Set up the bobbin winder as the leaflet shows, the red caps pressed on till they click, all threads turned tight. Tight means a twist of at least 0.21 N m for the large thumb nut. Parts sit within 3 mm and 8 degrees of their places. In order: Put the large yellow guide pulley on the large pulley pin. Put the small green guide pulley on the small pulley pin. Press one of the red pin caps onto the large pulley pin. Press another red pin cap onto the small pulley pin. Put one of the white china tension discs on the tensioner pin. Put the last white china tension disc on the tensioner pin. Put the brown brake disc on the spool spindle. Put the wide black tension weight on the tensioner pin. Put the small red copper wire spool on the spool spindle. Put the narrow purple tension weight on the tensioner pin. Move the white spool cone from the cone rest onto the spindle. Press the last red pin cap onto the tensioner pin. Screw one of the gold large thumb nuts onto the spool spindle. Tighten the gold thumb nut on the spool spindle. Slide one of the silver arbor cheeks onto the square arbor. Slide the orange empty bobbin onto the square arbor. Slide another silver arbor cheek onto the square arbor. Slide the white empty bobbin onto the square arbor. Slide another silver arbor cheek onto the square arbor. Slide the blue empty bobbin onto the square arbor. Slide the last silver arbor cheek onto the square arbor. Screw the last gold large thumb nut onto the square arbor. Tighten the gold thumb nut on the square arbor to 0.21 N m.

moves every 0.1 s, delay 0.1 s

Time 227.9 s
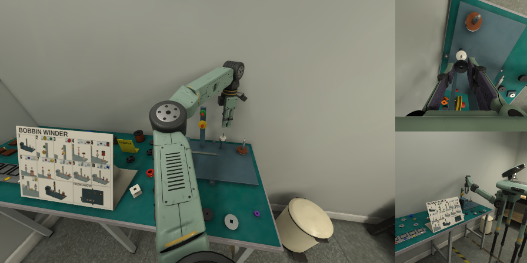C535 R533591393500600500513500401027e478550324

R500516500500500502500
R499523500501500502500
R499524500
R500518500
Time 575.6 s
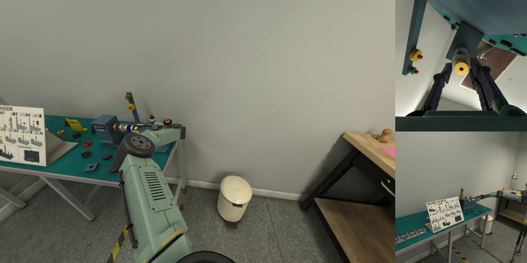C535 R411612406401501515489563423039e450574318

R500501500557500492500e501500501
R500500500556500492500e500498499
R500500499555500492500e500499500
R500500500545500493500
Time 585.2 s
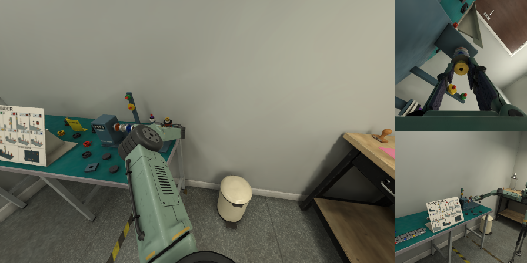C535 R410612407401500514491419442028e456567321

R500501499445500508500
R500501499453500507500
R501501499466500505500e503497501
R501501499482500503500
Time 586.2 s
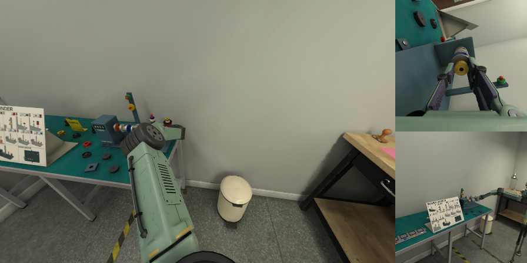C535 R410612407401500515503402521028e458565321

hold
R500500500512499498511
R501500499526499496500
R501501500540500494500
R500501500550500493500
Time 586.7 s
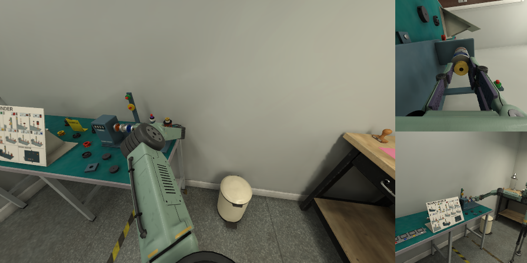C535 R410612406401500514501400505035e457566321

R499500500555500492500e489510496
R499499500557500492500
R500500501557500492500e488513494
R500500500557500492500
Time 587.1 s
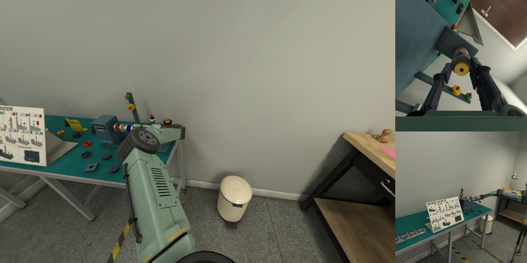C535 R411612406401501514490424436039e453570320

R500500500557500492500
R500499500557500492500e496504498
R500499500557500492500e499499499
R500499500556500492500e501497501
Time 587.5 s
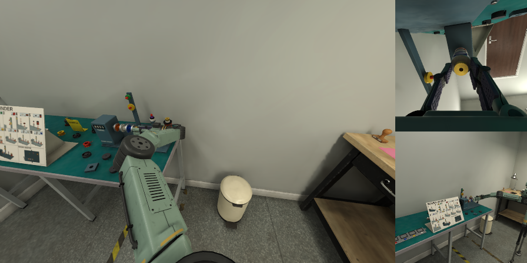C535 R411612406401501514486506401039e450574318

R500500500558500492500e500498499
R500500500557500492500e501499501
R500500500556500492500e501499501
R500499500555500492500e499500499
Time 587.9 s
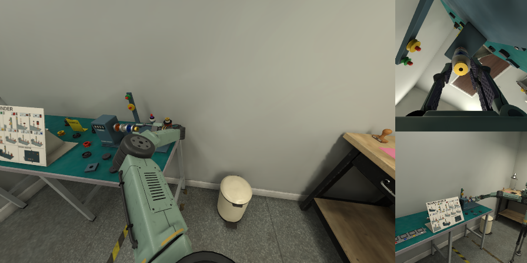C535 R410612406401500515491577437039e450573318

R500500500546500493500e501499501
R500500500531500495487
R500499500508500499500
R500501499484500502500
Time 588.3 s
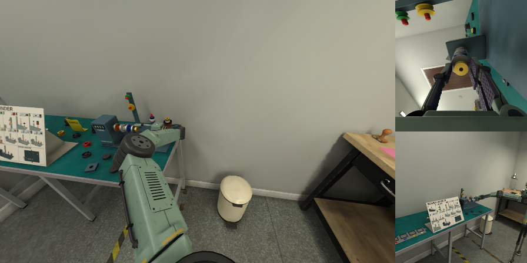C535 R410612407401500515498599486039e450573318

R500500500462500506500
R501501500449500507500
R501501500443500508500
R501501500442500508497
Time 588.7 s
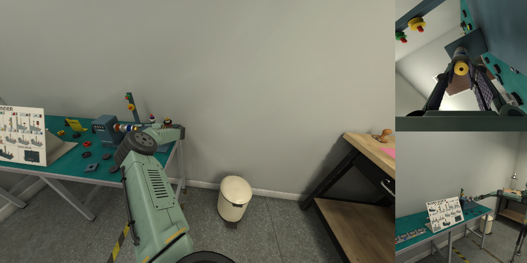C535 R410612406401501515491578438028e453568320

R500501500442500508500e506494502
R500501500443500508500
R500501500443500508500e501501501
R501501500443500508500e500501500
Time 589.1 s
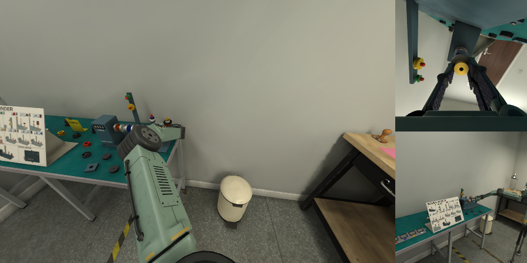C535 R410612407401501515485507401028e456567321

R500501499443500508500e499502500
R500501499442500508500e499502500
R500501499443500508500e500500500
R500501499444500508500e501500501
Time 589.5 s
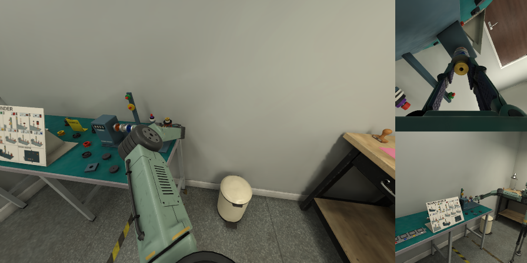C535 R410612407401501514489432428028e456567321

R501501499443500509500e502500501
R501501499444500508500
R501501499453500507500
R500501499468500504511
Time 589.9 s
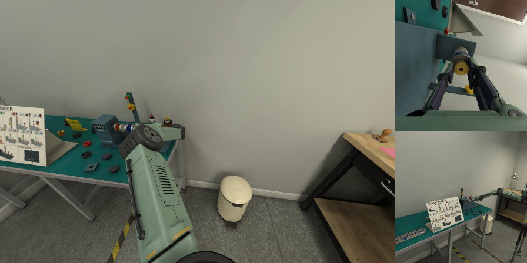C535 R410612407401500514498401489028e457566321

R501501499492500501500
R501500499517500498500
R500500500538499495500
R499500500551499492500e489510496
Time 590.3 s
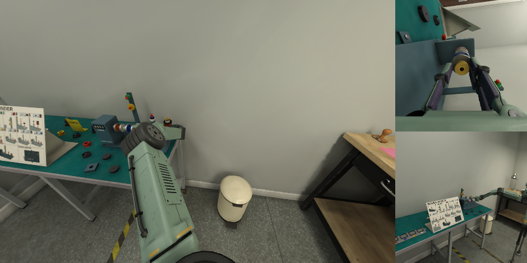C535 R410612406401500514500400498039e457566321

R500500501555500492500
R500499500557500492500
R500500501558500492500e488514495
R500500500557500492500
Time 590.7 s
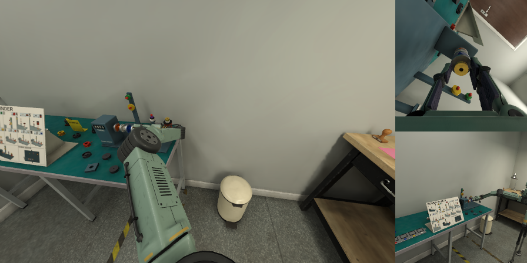C535 R411612406401501514491424436039e454569320

R499500500557500492500
R500499500556500492500e495505498
R500500500557500492500e498500498
R500499500558500492500e500498500
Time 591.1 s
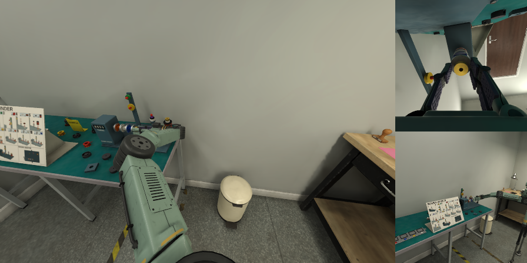C535 R410612406401501514486506401039e450574318

R500500500557500492500e499498498
R500499500557500492500e499499499
R500500500556500492500e499500499
R500500500555500492500e501499501
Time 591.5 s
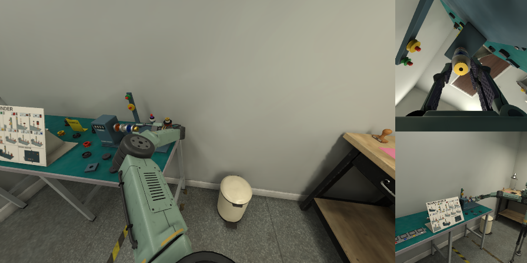C535 R410612407401501515491577437039e449574318

R500500500547500493500
R500499500533500495487e499501500
R499501499507500499500
R500500500482500503500
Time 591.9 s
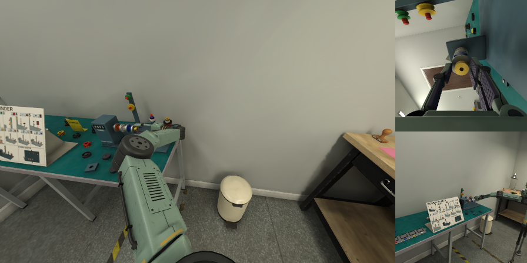C535 R410612406401501515499599489037e449573318

R501500500462500506500
R501500500450500507500
R501500500444500508500
R501501500443500508497
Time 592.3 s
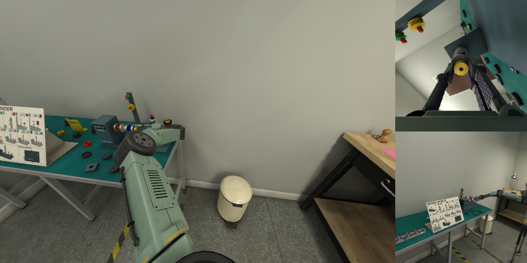C535 R410612406401501515491578438028e453569319

R501501500442500508500e508493503
R501501500443500508500e504498502
R501501500444500508500e502500501
R501501500443500508500e502501502
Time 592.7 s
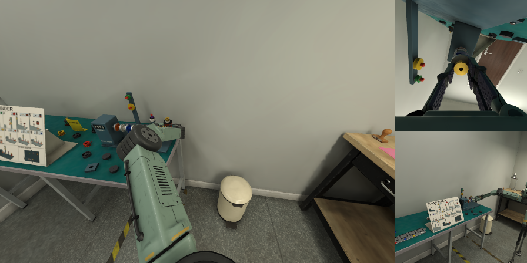C535 R410612407401501515486517403028e455567320

R501501500443500508500e500502501
R501501499444500508500e501500501
R500501499444500508500e500501500
R501501499443500509500e502500501
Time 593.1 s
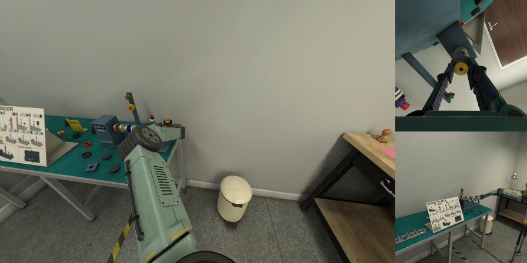C535 R410612407401501514489432428028e456567321

R501501499443500508500e501500501
R501501499445500508500
R501501499454500507500
R501501499466500505500
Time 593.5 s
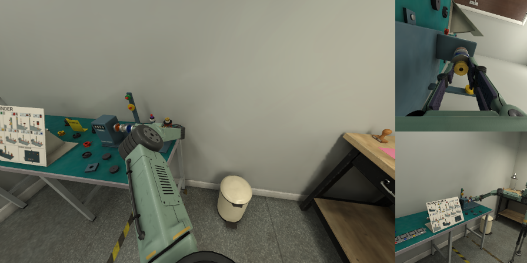C535 R410612407401500514498401488028e457566321

R501501499480499502500
hold
R501501499499500500500
hold
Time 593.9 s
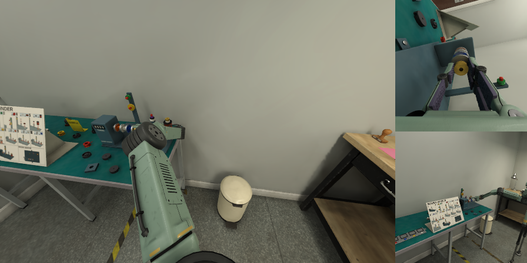C535 R410612407401500514503402521028e459565322

hold
R500500500500500500500
hold
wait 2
R501501500512499498511e493508498
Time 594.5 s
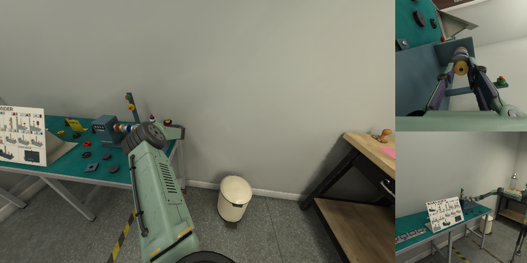C535 R410612407401500515503402521028e459565322

R501501499525499496500
R500501499540500494500e487511495
R500499500550500493500
R499500500555500492500
